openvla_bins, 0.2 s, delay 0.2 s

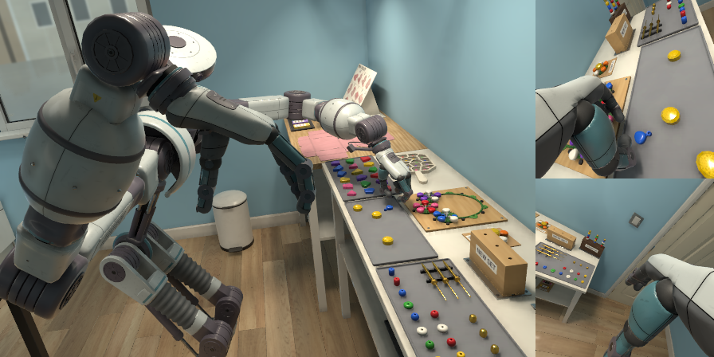R -21 29 598, 14 92 37, 98 -7 -19, 119, tips 21 -14 152, 30 130 154, 6 130 155. L 430 70 1438, 14 91 38, -55 -25 80, 13, tips 24 -34 134, 26 -82 135, 9 -54 93. Camera 1546, -13 -92 -37

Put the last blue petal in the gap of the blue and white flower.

128 128 128 128 128 128 255 128 128 128 128 128 128 128 128 128 128 128 128 128 128 128 28 128 128 128 128 128 128 128 128 128
